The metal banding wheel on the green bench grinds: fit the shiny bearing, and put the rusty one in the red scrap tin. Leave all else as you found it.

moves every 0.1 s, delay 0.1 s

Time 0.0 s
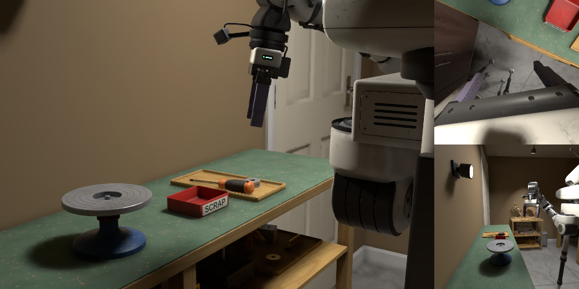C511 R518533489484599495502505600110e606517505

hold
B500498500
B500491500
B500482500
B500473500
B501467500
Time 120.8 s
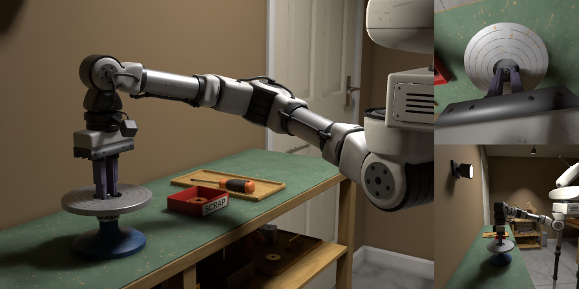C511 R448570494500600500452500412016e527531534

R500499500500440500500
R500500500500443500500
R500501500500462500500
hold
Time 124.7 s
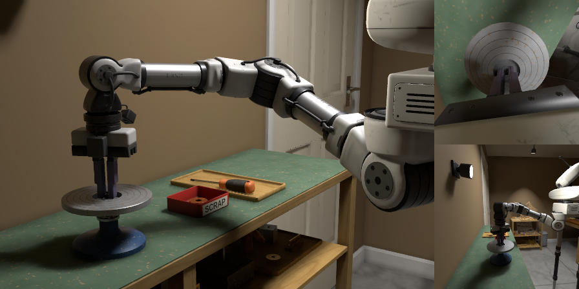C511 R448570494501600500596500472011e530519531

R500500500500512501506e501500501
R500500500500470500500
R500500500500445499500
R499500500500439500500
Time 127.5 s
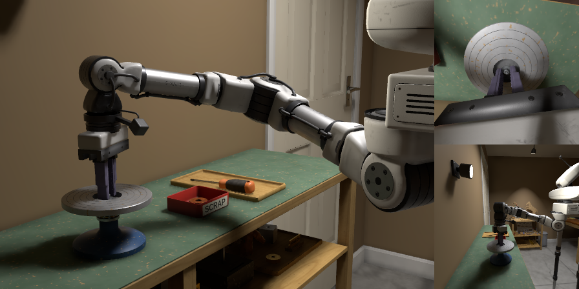C511 R448570494500600500479500402017e528529534

R500500500501463500500
R500500500501484500500
hold
hold
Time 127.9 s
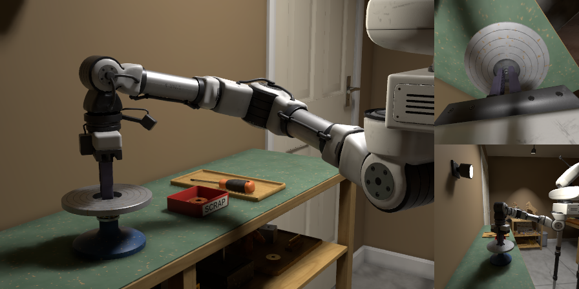C511 R448570494500600500533500406011e527532534

hold
hold
R500500500500524500500
R500500500500547500500
R500500500499560500500
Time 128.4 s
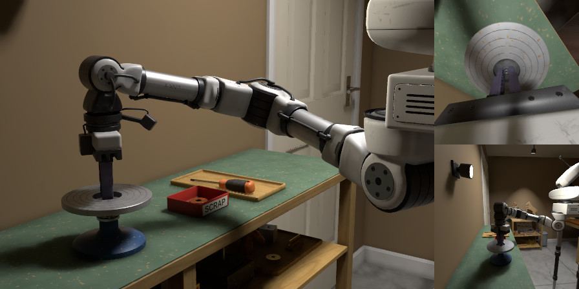C511 R448570494500600501532500405010e527531534

R500500500499560500500
R500500500500560500500
R500500499500560500500
R500500499500560501500
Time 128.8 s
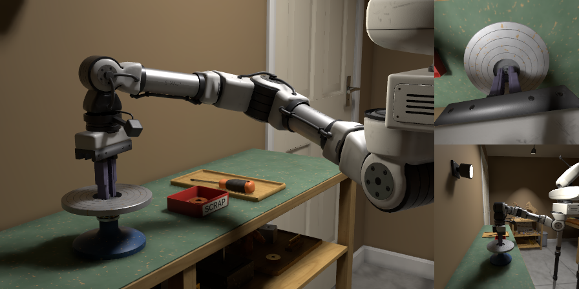C511 R448570495500600500445500416010e528527533

R500500499500560500500
R500500499500561500500
R500500499500561500500
R500500499500560501500
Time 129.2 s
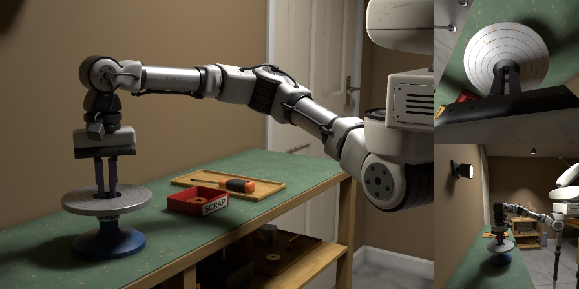C511 R448570495500600500403501474010e529523532

R499500499500560501500e502492498
R499500499499560501500e501497500
R499500499499560500500
R499500499500561500505e499502500
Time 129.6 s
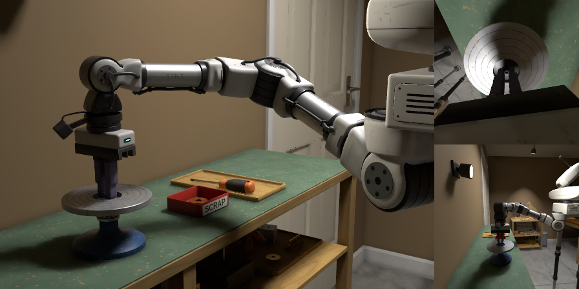C511 R448570494500600501422500563011e530519531

R500500500500561500500
R500500500500560501500e500500500
R500500500500560501500e499503501
R500500499500561500500
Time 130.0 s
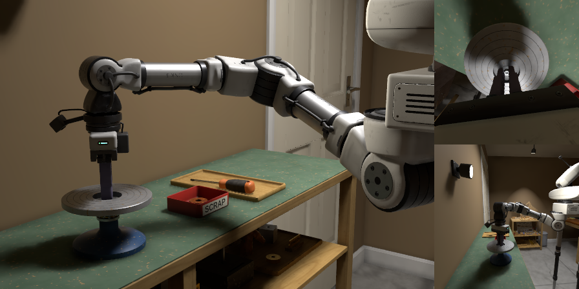C511 R448570494500600500494500600011e530518531

R500500499499561500500e499501500
R500500499500560500500e499501500
R500500499500560500500
R500500499500560500500e499503501
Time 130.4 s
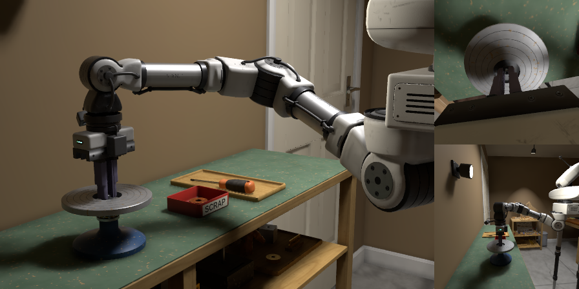C511 R448570495500600500570500571011e530519531

R500500499500561501500
R500500499499560501500e500498499
R500500499499560500500e500501500
R499500499499560500500e499503500
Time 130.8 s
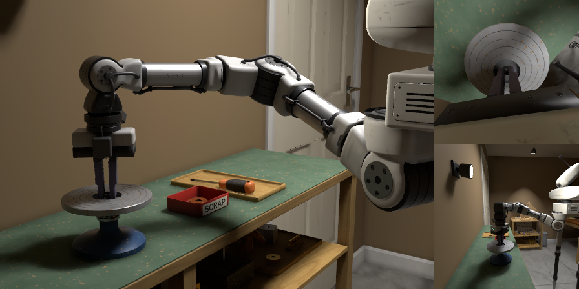C511 R448570495500600501600500496011e530518531

R499500499500553500510
R499499499500515500506
R499499499500472500500
R500500500500445500500
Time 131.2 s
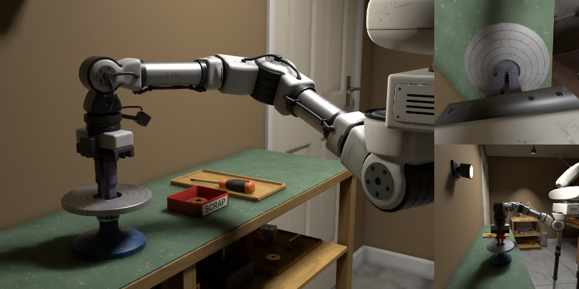C511 R448570494500600501579500439017e530518531

R501501501500439500500
R500500501500440500500e496517505
R500500500500440500500
R500500500500440500500
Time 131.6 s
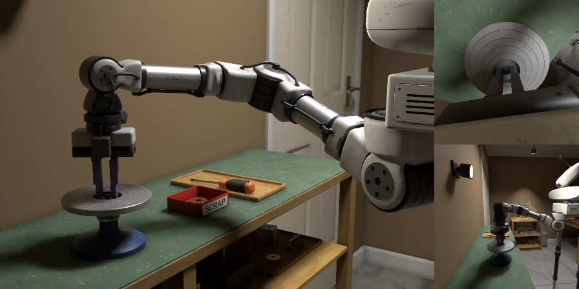C511 R448570494500600500600500503017e529523532

R500500500500439500500
R500500500500440500500
R499500500501440500500
R500500500501440500500
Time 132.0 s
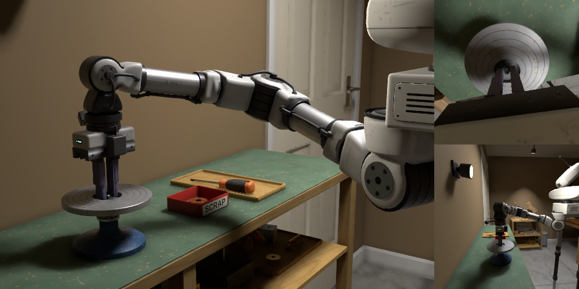C511 R448570494500600500557500582017e528528533

R500500500500439500500e499498499
R500500500500439500500
R500499501500440500500
R500500500500440500500e499506501
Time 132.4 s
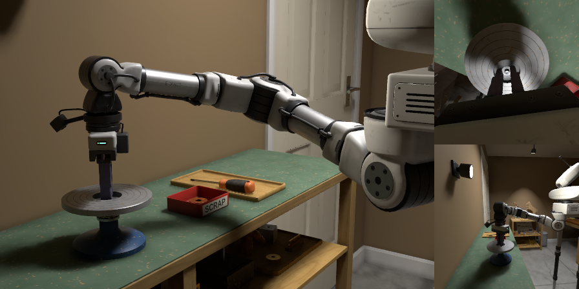C511 R448570494500600500488500599017e528529533

R500500500500440500500e501495499
R500500500501439500500
R500500500501439500500
R500501500500440499500e500500500
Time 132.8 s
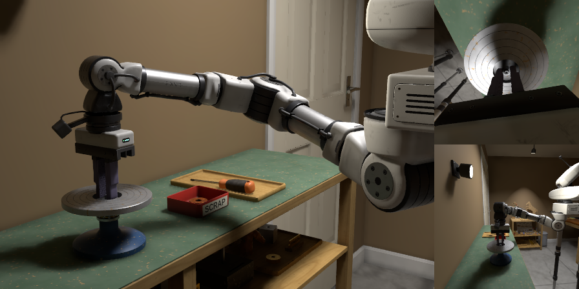C511 R448570494500600500413500549017e528529533

R500500500500440499500e501494499
R500499500500440500500
R500500500500439500500
R500501500500439500500e500500500
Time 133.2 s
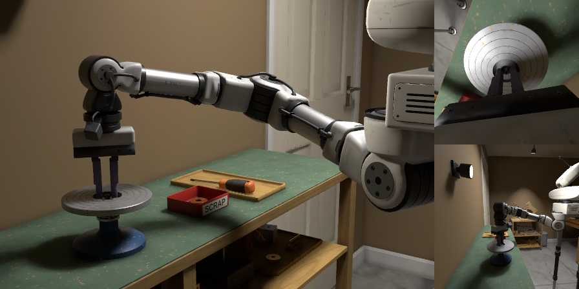C511 R448570494500600500405500468017e527529533

R500500500500440500500e501494499
R501499500500440500500
R500500500500440500491
R500501500501439500500
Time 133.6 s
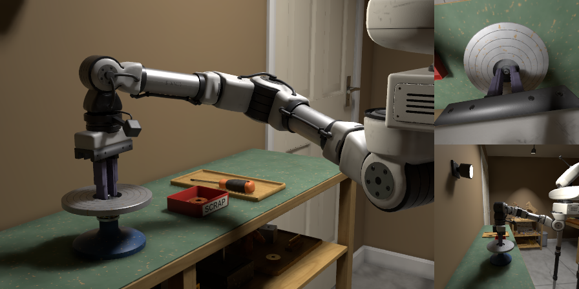C511 R448570494500600500450500413017e528529534

R500500500501443500500
R500500500500463500500
R500500500500485500500
hold
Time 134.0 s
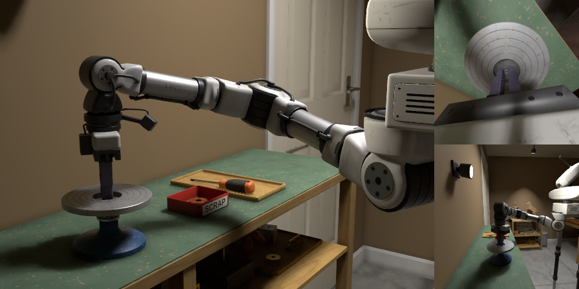C511 R448570494500600500531500405010e527532534

hold
hold
hold
R500500500500523500500
R500500500500546500500
